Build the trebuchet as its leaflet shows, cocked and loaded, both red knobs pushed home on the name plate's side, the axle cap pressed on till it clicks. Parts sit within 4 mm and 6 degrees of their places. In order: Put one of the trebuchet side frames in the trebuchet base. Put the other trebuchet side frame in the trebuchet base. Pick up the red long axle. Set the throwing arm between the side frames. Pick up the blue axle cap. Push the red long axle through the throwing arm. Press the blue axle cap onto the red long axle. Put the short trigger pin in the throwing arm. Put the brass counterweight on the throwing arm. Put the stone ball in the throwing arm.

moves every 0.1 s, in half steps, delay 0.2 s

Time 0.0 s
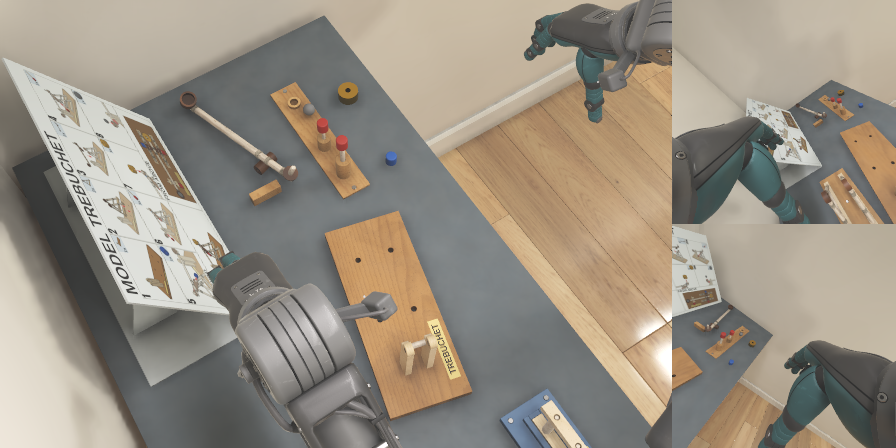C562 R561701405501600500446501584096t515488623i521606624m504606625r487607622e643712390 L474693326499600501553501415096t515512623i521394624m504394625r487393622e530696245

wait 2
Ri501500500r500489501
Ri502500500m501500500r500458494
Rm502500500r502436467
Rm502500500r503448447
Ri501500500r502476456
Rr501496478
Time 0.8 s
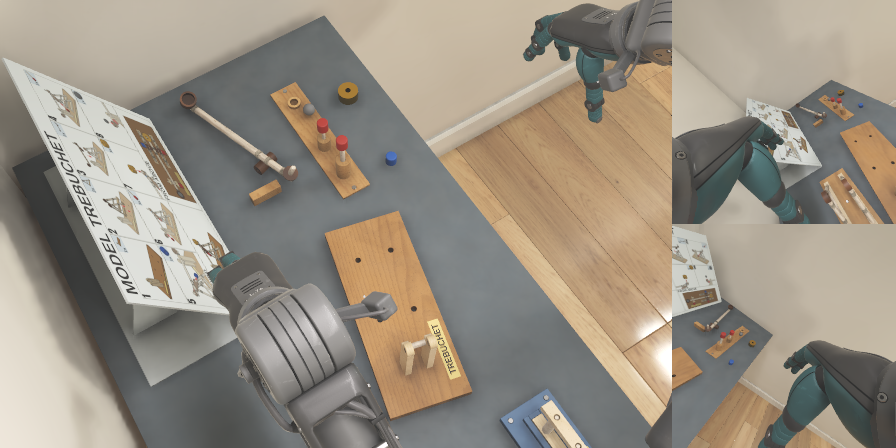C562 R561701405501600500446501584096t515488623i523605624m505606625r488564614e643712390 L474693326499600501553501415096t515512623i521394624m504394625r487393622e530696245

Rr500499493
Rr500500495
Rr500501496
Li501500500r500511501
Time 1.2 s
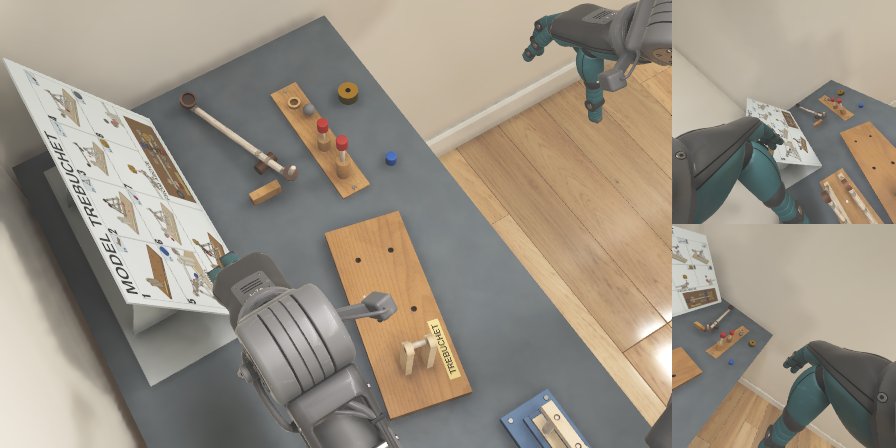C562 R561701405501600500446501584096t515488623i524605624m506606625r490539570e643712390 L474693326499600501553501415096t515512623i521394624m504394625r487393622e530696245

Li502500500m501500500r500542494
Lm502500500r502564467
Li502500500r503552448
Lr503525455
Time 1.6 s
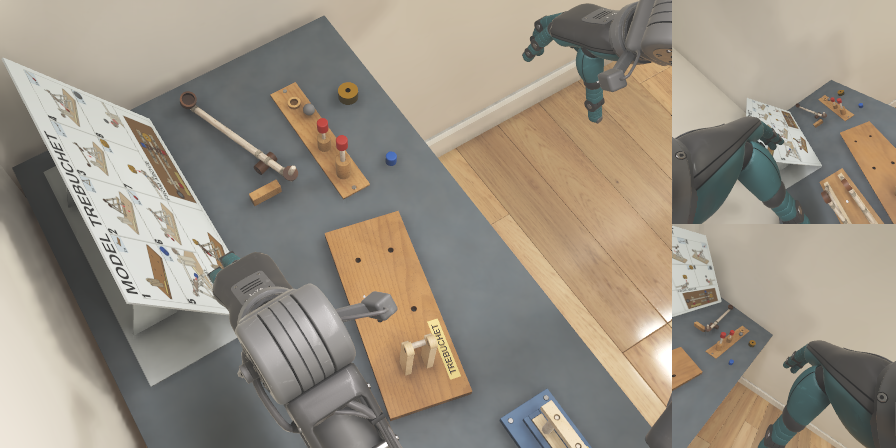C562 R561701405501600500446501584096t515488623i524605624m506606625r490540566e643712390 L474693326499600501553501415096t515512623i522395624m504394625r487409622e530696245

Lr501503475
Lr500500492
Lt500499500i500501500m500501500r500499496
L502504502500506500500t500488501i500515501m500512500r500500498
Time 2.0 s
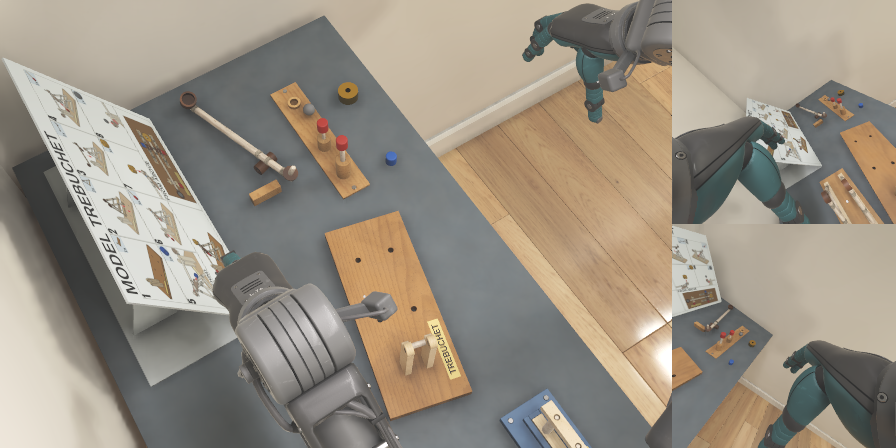C562 R561701405501600500446501584096t515488623i524605624m506606625r490540566e643712390 L474693326499600501553501415096t515512623i524395624m506394625r490460570e530696245

L504508502500514500500
L508514504500526500500t500486501i500513500m500512500
L510520506500538500500t500488500i500511500m500512500
L512526508500548500500t500487500i500512500m500512500
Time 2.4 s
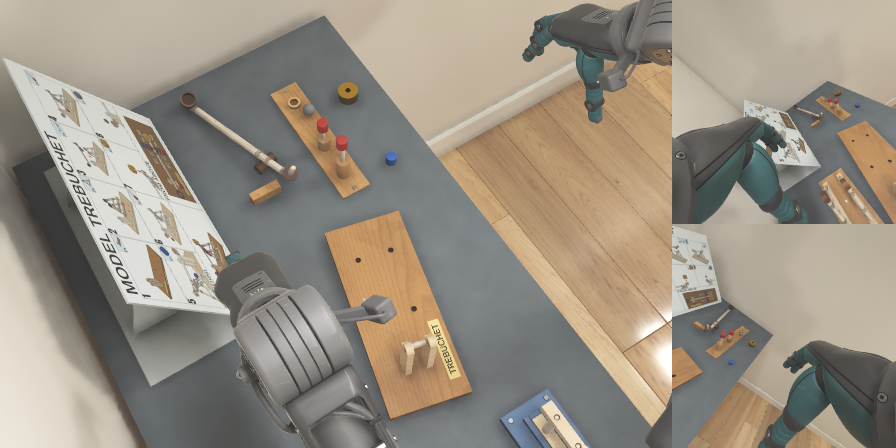C562 R561701405501600500446501584096t515488623i524605624m506606625r490540566e643712390 L474694327499600501549501413083t515503624i524407626m506403625r490460566e530696245

L514530508500554500500t500487500i500512500m500512500
L516530508500556500500t500488500i500512500m500512500
L516530508500556500500t500490500i500511500m500512500
L516530510500556500500t500491500i500505500m500511500
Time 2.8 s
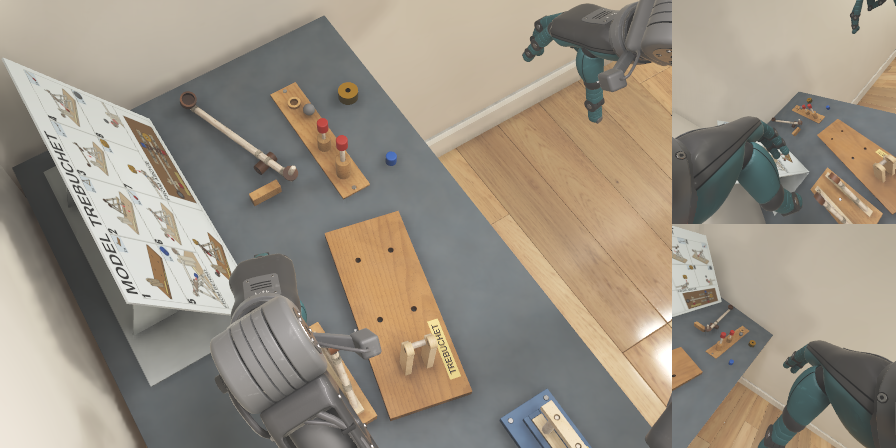C562 R561701405501600500446501584096t515488623i524605624m506606625r490540566e643712390 L477700328499600501518501402054t515488624i524421625m506417625r490460566e530696246

L516530510500556498500t500498500i500504500m500505500
L516530508500554498500t500497500m500504500
L514530508500554500500t500500499m500501500
L516532510500556500500t500493499i499504499m500504499r500500499
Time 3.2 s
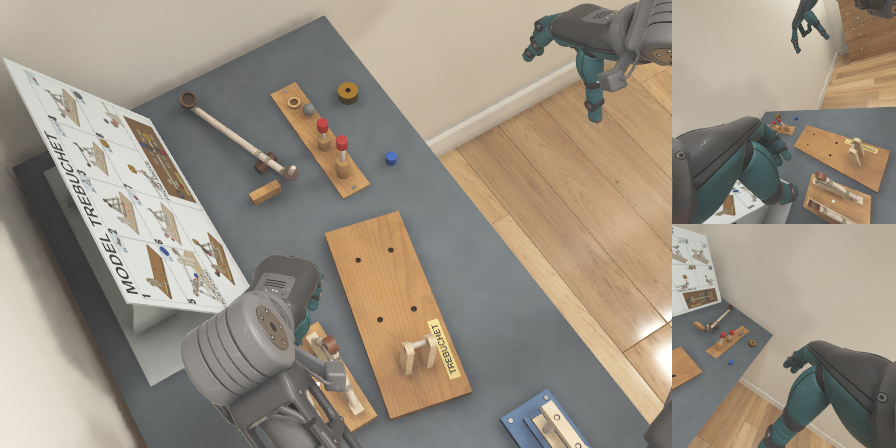C562 R561701405501600500446501584096t515488623i524605624m506606625r490540566e643712390 L480706330500600501476501403032t515478624i524430625m506430625r490460566e526694247

L516530510500556500500t499500500i500501500m500501500r500500501
L514530508500554500500t500495499i500503499m500503499r500500499
L514532508500554500500t500501500i500498500m501499500r500500501
L514544508500546500500
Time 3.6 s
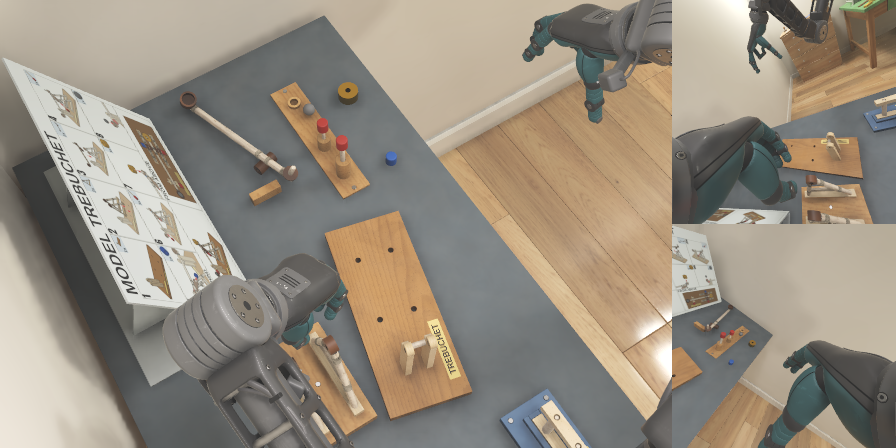C562 R561701405501600500446501584096t515488623i524605624m506606625r490540566e643712390 L484713332500600501439500420026t515474624i523434625m506433625r490460566e521691250

L510560506500532500500t500501501
L506564502500518500500
L502552502500508500500
L500532502e502502500
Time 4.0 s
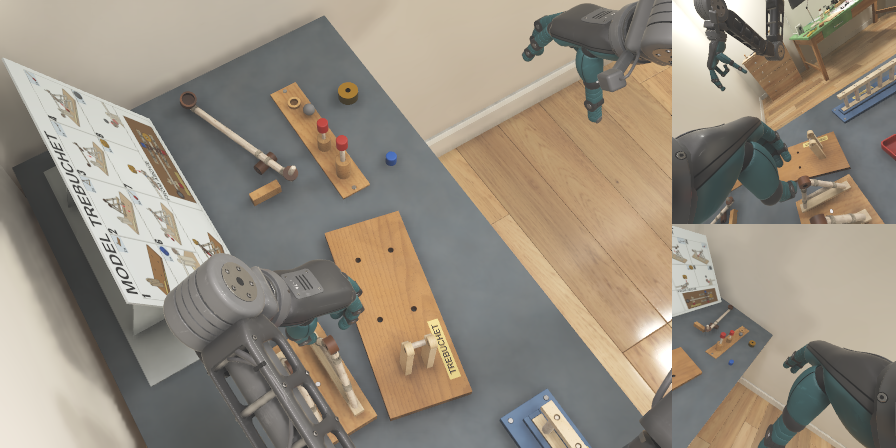C562 R561701405501600500446501584096t515488623i524605624m506606625r490540566e643712390 L486722334500600501417500444027t515475624i523432625m507432625r490460566e517689254

L500514500
hold
hold
hold
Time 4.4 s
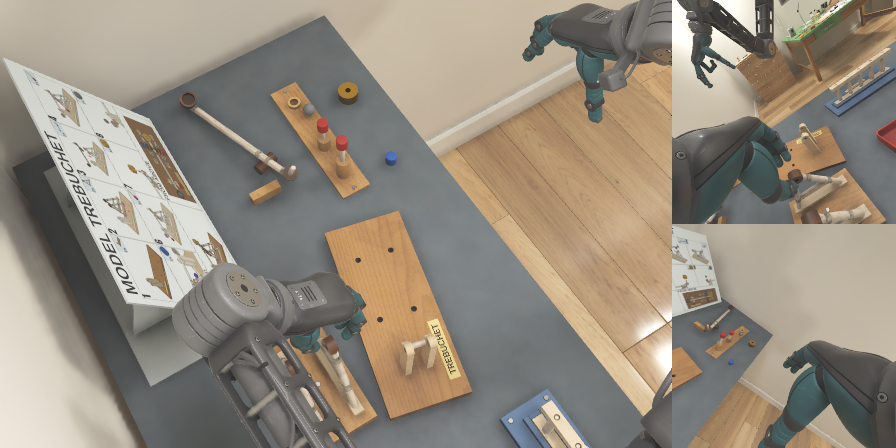C562 R561701405501600500446501584096t515488623i524605624m506606625r490540566e643712390 L487730334500600500415500447027t515474624i523432625m507432625r490460566e517690254

L500510502t500499500
L500520502t501494499i500501500m499502500r500500499
L502524502t500498500i500502500
L500522502t500494499m500503500
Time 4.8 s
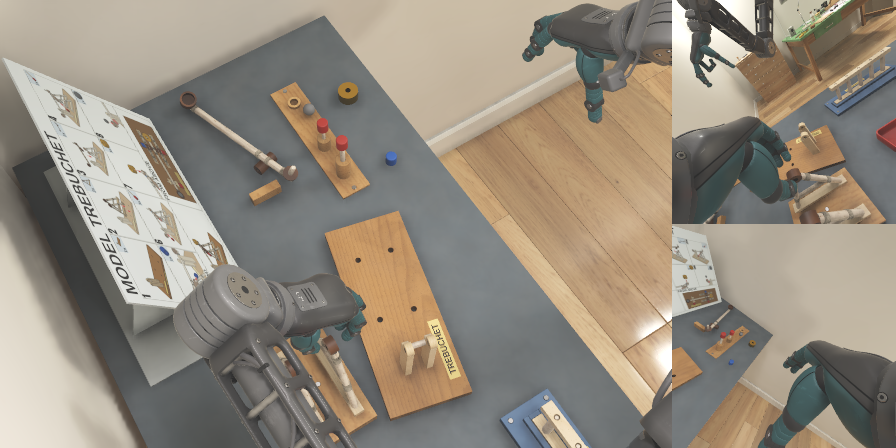C562 R561701405501600500446501584096t515488623i524605624m506606625r490540566e643712390 L487731334500600500415500447027t515474624i523432625m507432625r490460566e518690254

L500518500t500501500m500501500
L500512500t500495499i500501500m500502500
Lt500503500m500499500r500500501
Lt500502501
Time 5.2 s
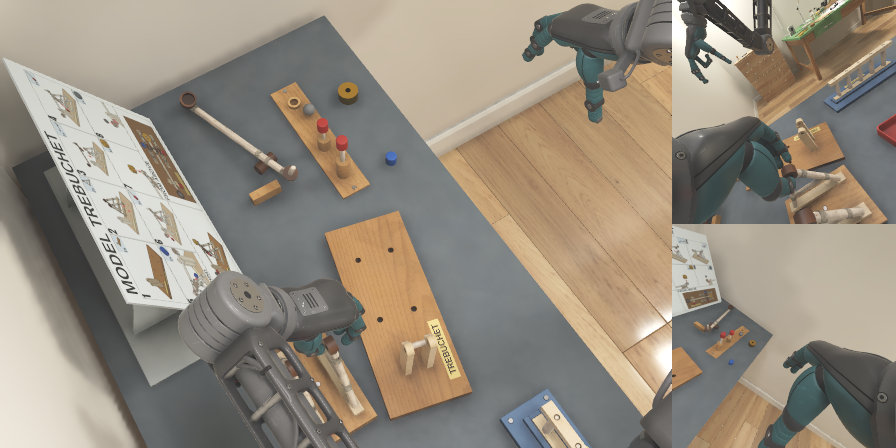C562 R561701405501600500446501584096t515488623i524605624m506606625r490540566e643712390 L487736334500600500415500447020t515470624i523434625m506435625r490460566e518691255

hold
hold
Lt500495500i500503500m500504500
Lt500494500
Lt500494500i500503501m500504501
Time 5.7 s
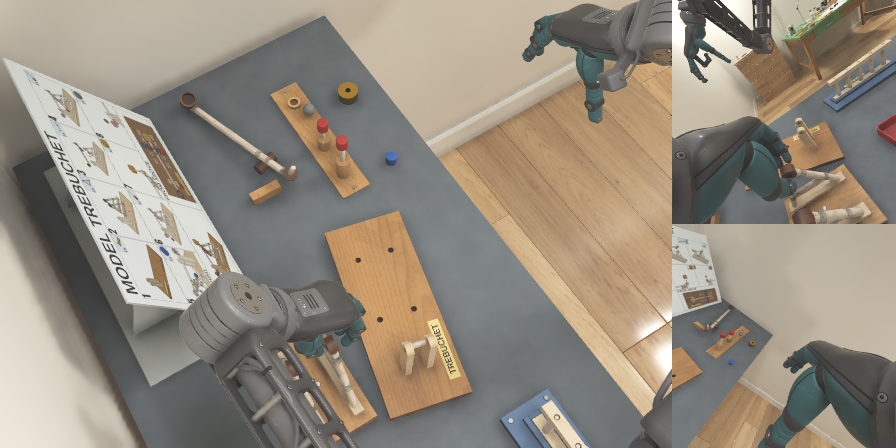C562 R561701405501600500446501584096t515488623i524605624m506606625r490540566e643712390 L487736334500600500415500447022t515472625i523434625m506434625r490460566e518691255

Lt500495500i500503501m500504501
Lt500495500i500504500m500505500
Lt500495500i500506500m500506500
Lt500500499i500506499m500502499
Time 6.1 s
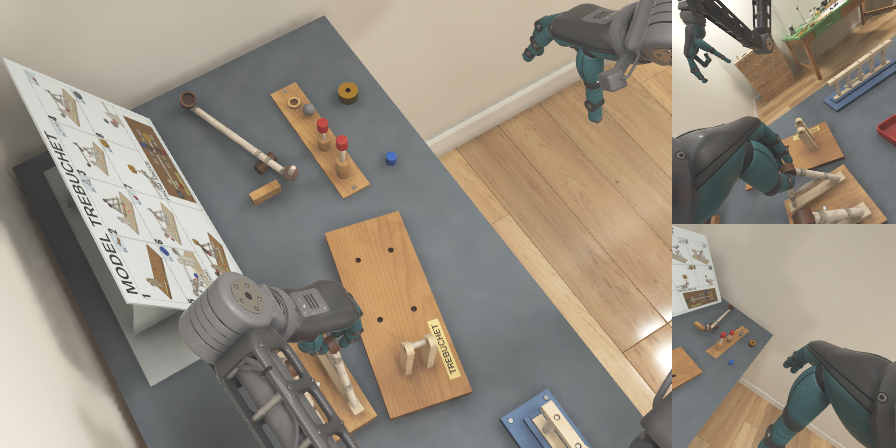C562 R561701405501600500446501584096t515488623i524605624m506606625r490540566e643712390 L487736334500600500415500447011t515465625i523438626m506439626r490460566e518691255

Lt500497499i500501500m500502499
Lt500492497i500501499m500503498r500500499
Lt501486496i499502498m500505498r500500497
Lt501485496i499505498m500506498
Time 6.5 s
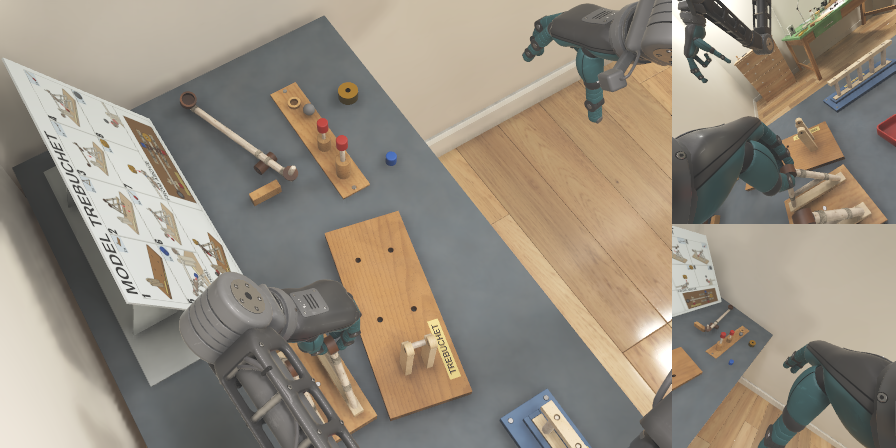C562 R561701405501600500446501584096t515488623i524605624m506606625r490540566e643712390 L487736334500600500415500447008t515465625i524442626m506441626r490460566e518691255

Lt501487496i499506498m499507497r500500497
L500492500r500500497
L500476500r500500497
L500458500r500500497
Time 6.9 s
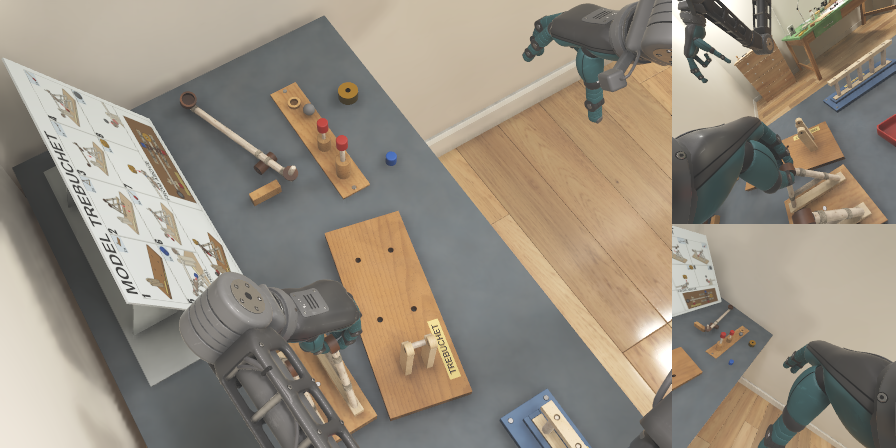C562 R561701405501600500446501584096t515488623i524605624m506606625r490540566e643712390 L487736334500600501415500447006t516462625i524441625m506441626r490460563e518691255

L500442502500502500500
L506426510t500489496r500499497
L512412520502502498500e472460502
L524410536502506498500e462442506
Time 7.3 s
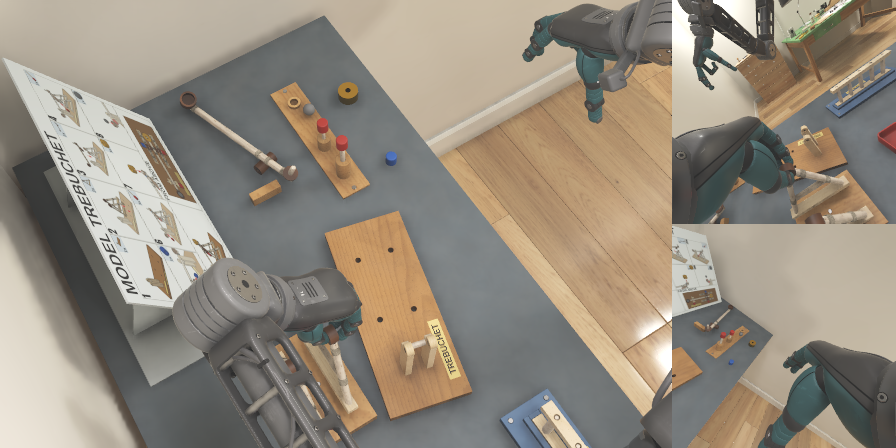C562 R561701404501600500446501584096t515488623i524605624m506606625r490540566e643712390 L487726335500600501415500448006t516462624i524441625m506441626r490460560e517689254

L536422554502508496500r500499498e460452524
L548446572502510494500e466478544
L558472582502512492500e474506564
L558496588504514492500r500499499
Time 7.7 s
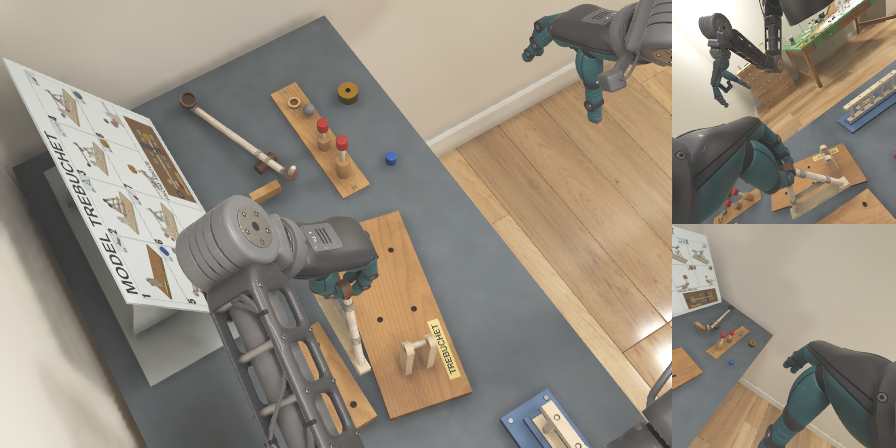C562 R561701404501600500446501584096t515488623i524605624m506606625r490540566e643712390 L493709344501600502412502452006t515462624i524441625m506441626r490458557e510680257

L558518588504514492500t501490497i499505498m500506497
L552544576504512494500t501492498i499504499m500505498
L542570560504508496500
L528584542502506496500t501490497
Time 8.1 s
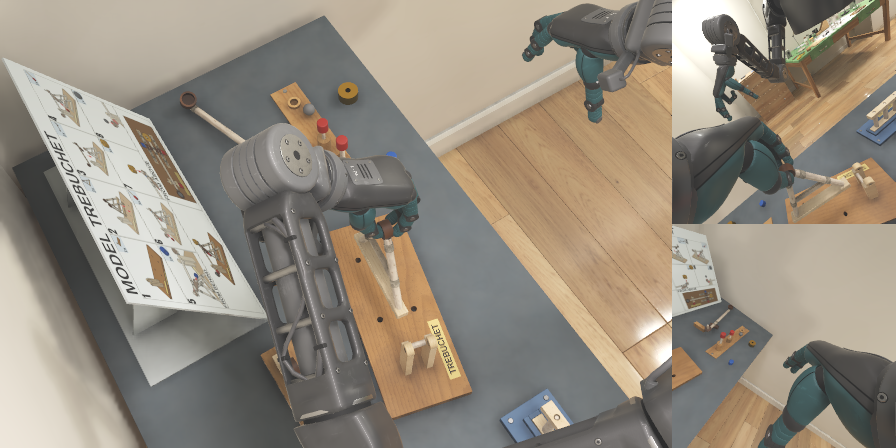C562 R561701405501600500446501584096t515488623i524605624m506606625r490540566e643712390 L506709362507600503408508461006t515463624i524441625m506442625r490457556e506685272

L518582526502504498500t501489496i499506498m500505498
L510568514t501488496m500506498
L504550506m500506497
L500528502
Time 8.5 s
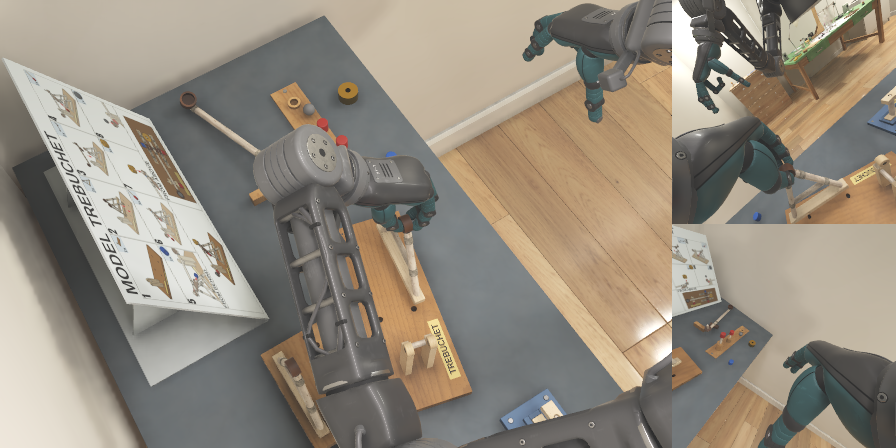C562 R561701405501600500446501584096t515488623i524605624m506606625r490540566e643712390 L511726371509599504407510465006t515462624i523441625m506442626r490457556e510693280

L500512500t500492498i500504499m500505498
hold
hold
Lt501491497
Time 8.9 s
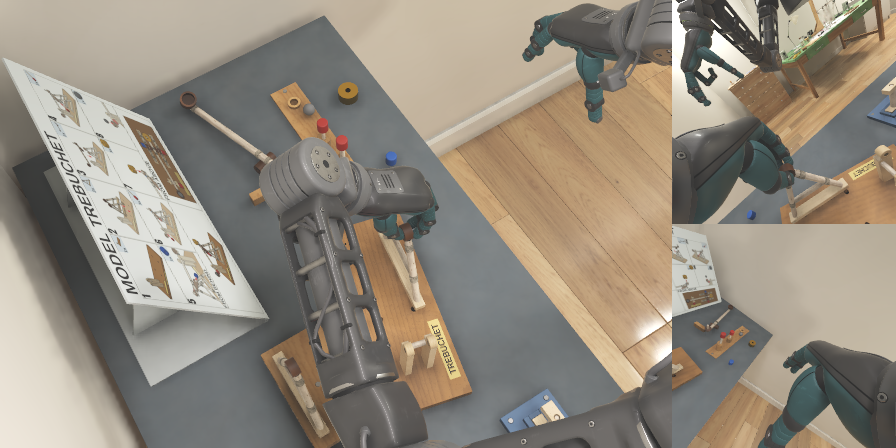C562 R561701405501600500446501584096t515488623i524605624m506606625r490540566e643712390 L512731371509599504407510465006t515463625i524441625m507442626r490457556e511696281

hold
hold
L498504498498504498500
L498506498496508496500
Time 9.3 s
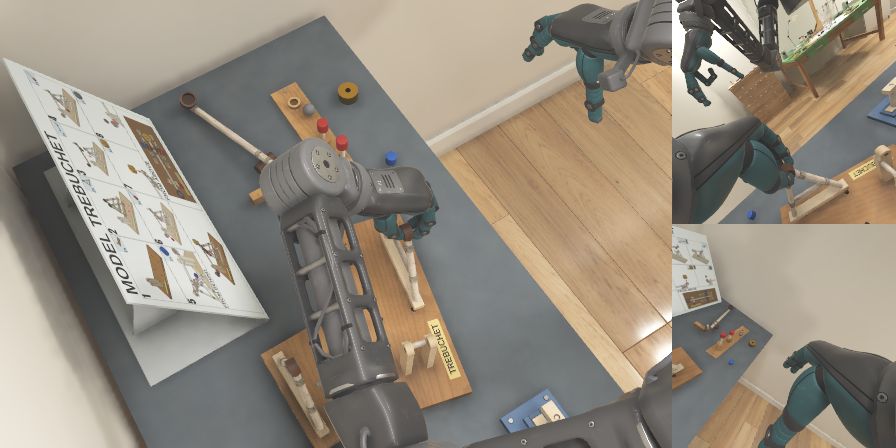C562 R561701405501600500446501584096t515488623i524605624m506606625r490540566e643712390 L512731371509599504407510465006t515463625i524441626m507441626r490457556e511696281

L498506498496508498500
L498504498
L498502498498502500500
hold
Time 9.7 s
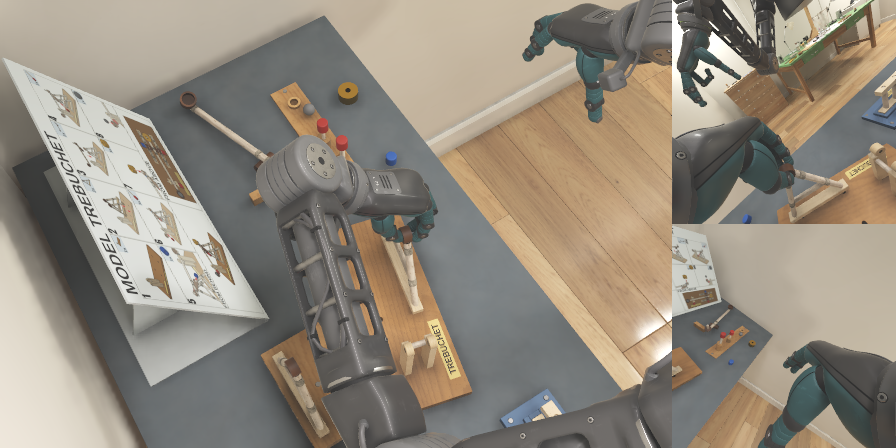C562 R561701405501600500446501584096t515488623i524605624m506606625r490540566e643712390 L511732371511599502406511469006t515463625i524441626m507441626r490457556e511696283

hold
L502506500500502498500
L502510500502502496500
L502512502
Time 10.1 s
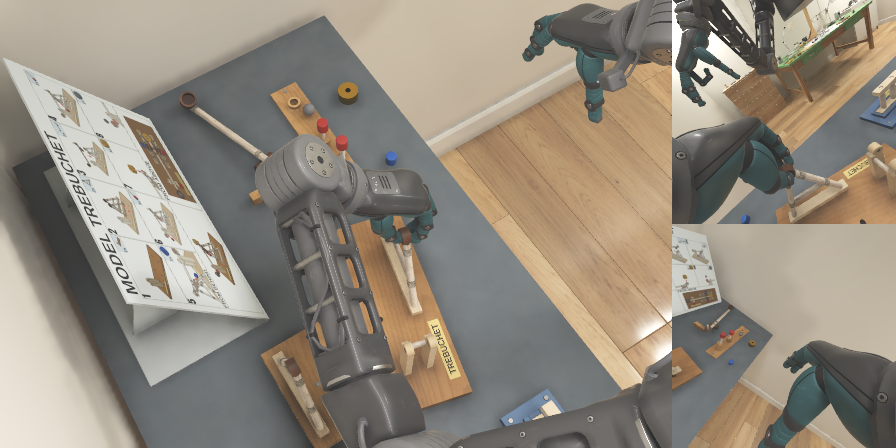C562 R561701405501600500446501584096t515488623i524605624m506606625r490540566e643712390 L511733370511599501405511469006t515463625i524441626m507441626r490457556e511696283

L500514502t502491497i499505498r500500501
L500514500
L500512500
hold
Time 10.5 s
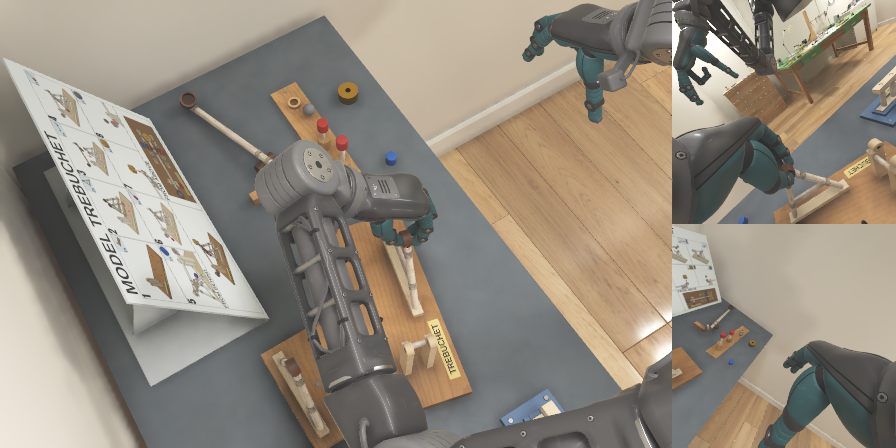C562 R561701405501600500446501584096t515488623i524605624m506606625r490540566e643712390 L512736371513599502405513470006t515463624i524441625m507442626r490457556e512697284

L500502500
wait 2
Lt501496499i499502499m499502499
L500500500500502500500t501500500i500501500m500501500
L500498500t500502500i500498500m500498500
L500496500500498500500t500504500i500496500m501496500
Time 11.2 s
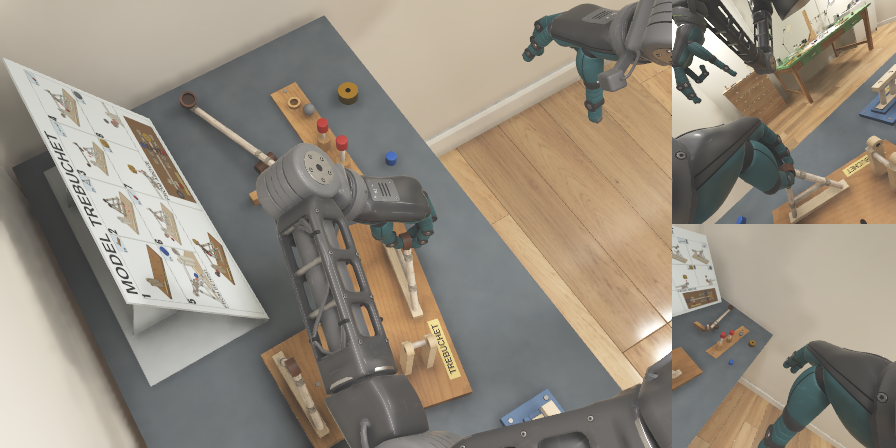C562 R561701405501600500446501584096t515488623i524605624m506606625r490540566e643712390 L512737371513599502405512470006t515463624i524441625m507442626r490457557e512697283

L500482500t500511500i500489500m500489500r500501502
L498466498i500491500m500491500r500501505
L490450490500498502500t500507500i500495500r500502506
L480444476498496502500m499499500r500502506
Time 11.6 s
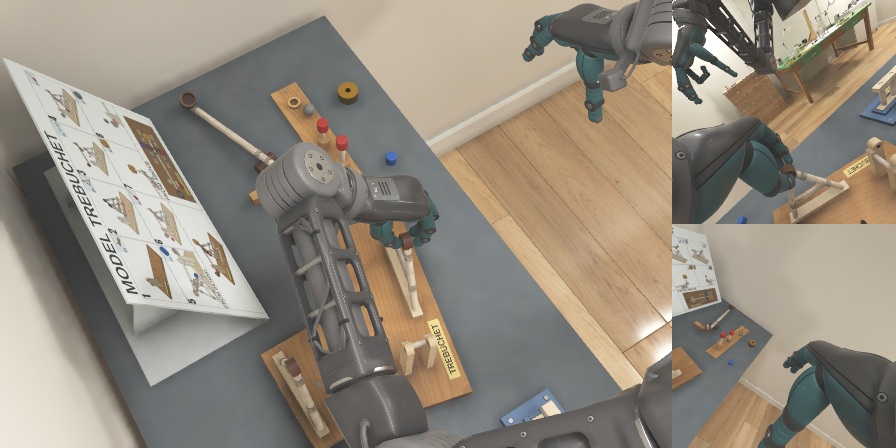C562 R562701405501600500446501584096t515488623i524605624m506606625r490540566e643712390 L512735370513599502405512470016t515468625i524436625m507437626r490457557e512697283

L464452454498494504500m499500499r500501505
L452466440498490504500
L444480430500488506500
L440488426498488506500
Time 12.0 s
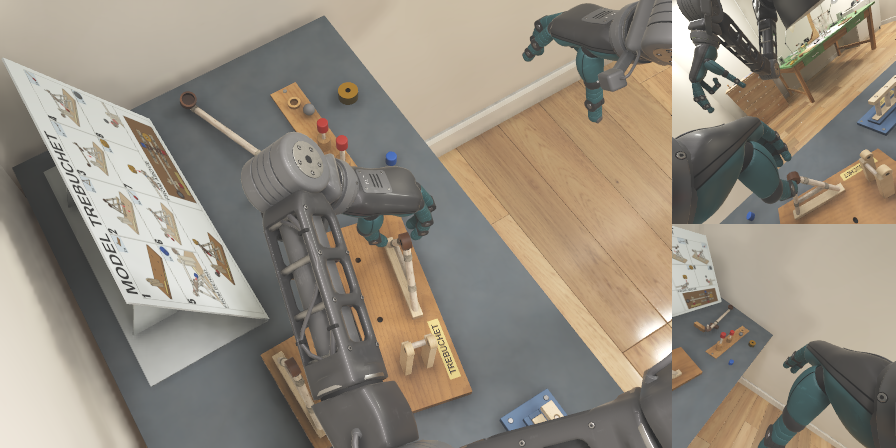C562 R561701405501600500446501584096t515488623i524605624m506606625r490540566e643712390 L507725365510599501406510467028t515475625i524431625m506431626r490460564e509692278

L436490422498488506500
L434492422498488506500
L438492422498488506500
L440494426498488506500
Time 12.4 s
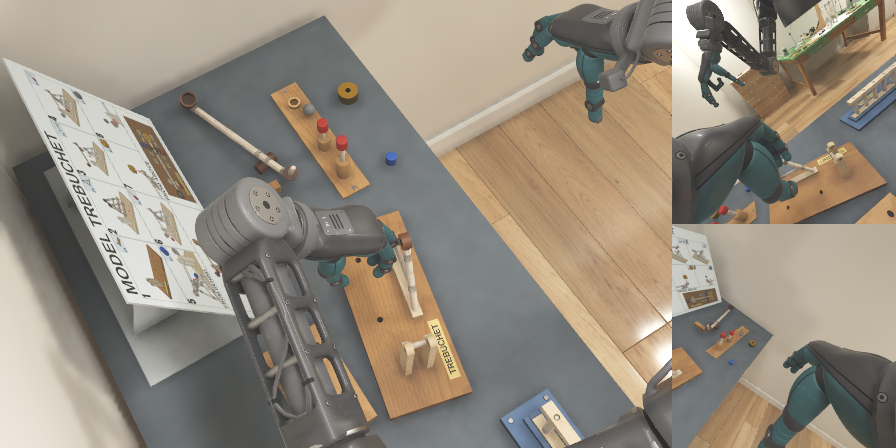C562 R561701405501600500446501584096t515488623i524605624m506606625r490540566e643712390 L494721350506600501409506459028t515475625i524431625m506431625r490460566e508683264

L444500432498488506500
L450510440498488506500
L464530456498492504500
L478548472498496504500
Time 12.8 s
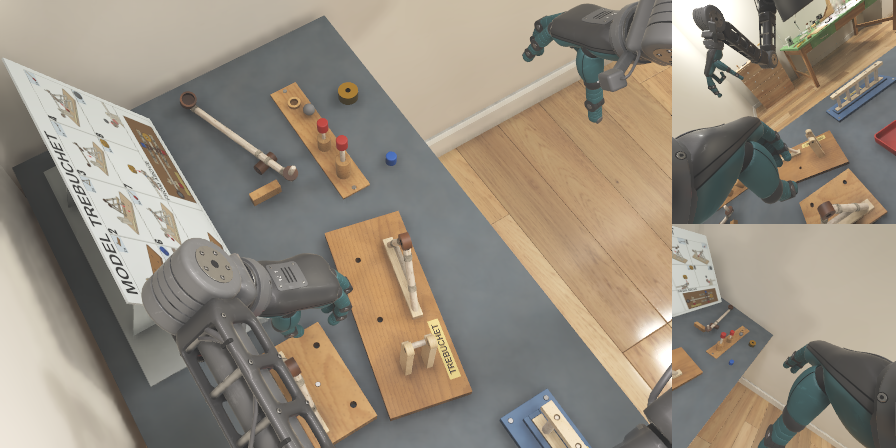C562 R561701405501600500446501584096t515488623i524605624m506606625r490540566e643712390 L481720334502600501413502451028t515475625i524431625m506431625r490460566e510676254

L490546488
L496532496
L500516500500500500500
L500506500
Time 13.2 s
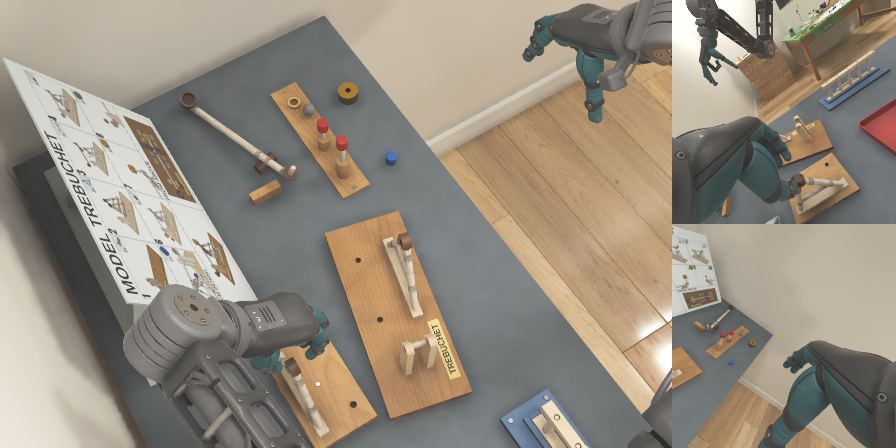C562 R562701405501600500446501584096t515488623i524605624m506606625r490540566e643712390 L476728327499600500415499447028t515475625i524431625m506431625r490460566e512678252

hold
hold
hold
L498510502t500496499i500501500e498496500
L496520502t500492498i500503499m500503499r500500499
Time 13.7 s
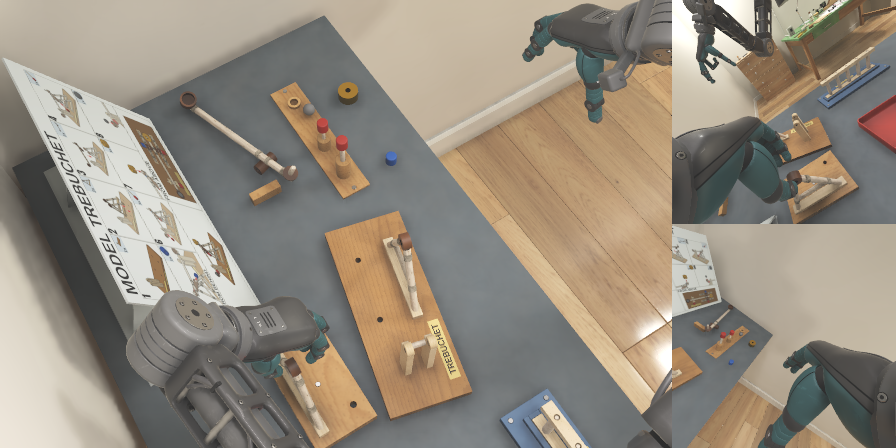C562 R561701405501600500446501584096t515488623i524605624m506606625r490540566e643712390 L475730327499600500415499447028t515475625i524431625m506431625r490460566e512679252

L496522502t500497500i500501500m500501500r500501500
L498520502t500496500i500502500m500502500r500500499
L500518500t500493498i499503499m500503499r500500497
L500512500t500501500i499500500m500500501r500500501
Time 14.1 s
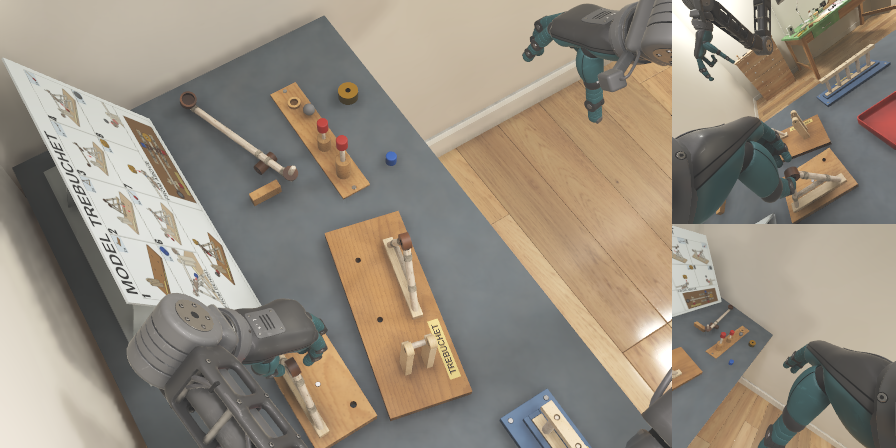C562 R561701405501600500446501584096t515488623i524605624m506606625r490540566e643712390 L475733327499600500415499447021t515470623i524433625m506433624r490460565e512679253

Lt500504501i500500501m500501501
L500502500i501499501
hold
hold
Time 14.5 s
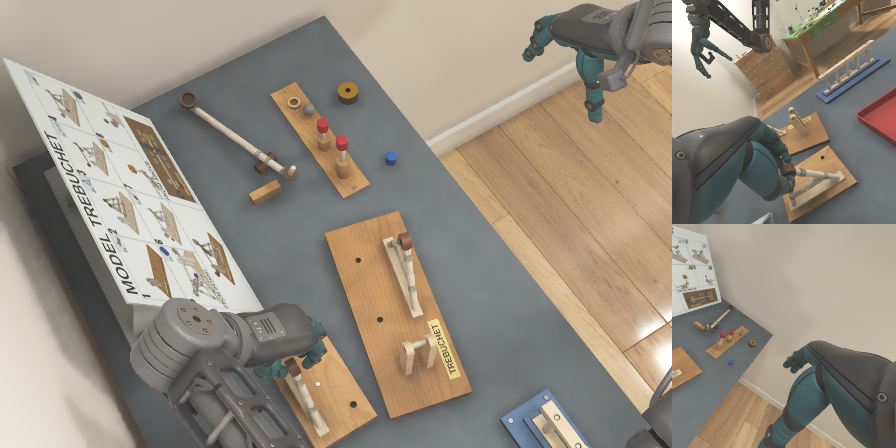C562 R561701405501600500446501584096t515488623i524605624m506606625r490540566e643712390 L475736327499600500415499447020t515469624i523434625m506433625r490460566e512680253

Lt500494500i500505500m500505500
hold
Li500505500m500506500
Lt500495500i500506500m500506500
Lt500496500i500505500m500506500
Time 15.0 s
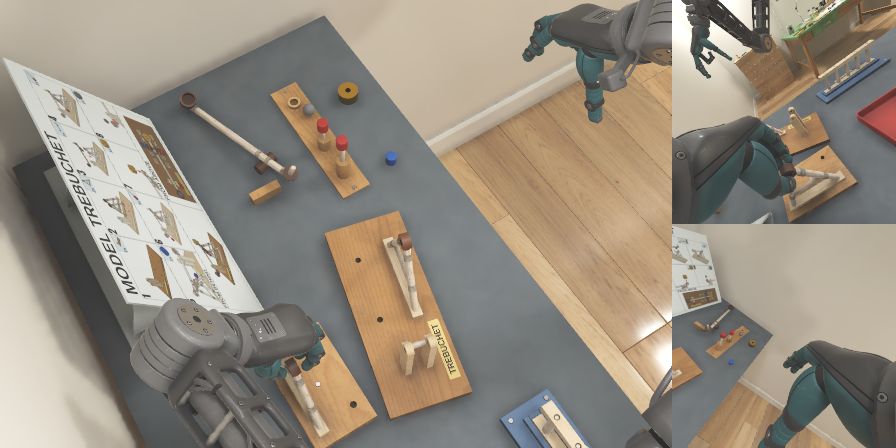C562 R561701405501600500446501584096t515488623i524605624m506606625r490540566e643712390 L475736327499600500415499447015t515468625i524438626m506438626r490460566e512680253

Lt500499500i500506500m500501500
Lt500497499i499502500m500502499
Lt500491497i499503499m500503498r500500498
Lt501487496i499504498m500506498r500500497
